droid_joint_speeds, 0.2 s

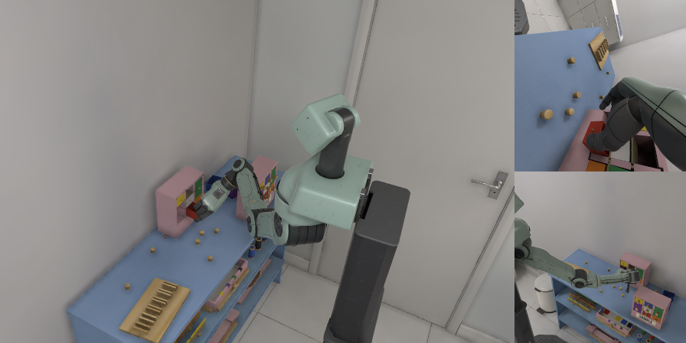R joints 54 43 52 49 -104 -144, 581 -407 104, 57 -3 -82, 6 100 1, 40, tips 19 15 149, 20 97 150, 8 52 89, -13 49 80. Torso joints 666. Base. Camera -113 918 1375, 27 -77 -57, -92 -38 8

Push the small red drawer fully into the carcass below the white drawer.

[-0.02, -0.21, 0.35, 0.21, -0.04, -0.12, 0.65, 0.000, 0.000, 0.000, 0.000, 0.000, 0.000, 0.000, 0.000, 0.000, 0.000, 0.000, 0.000, 0.000, 0.000, 0.000, 0.00]
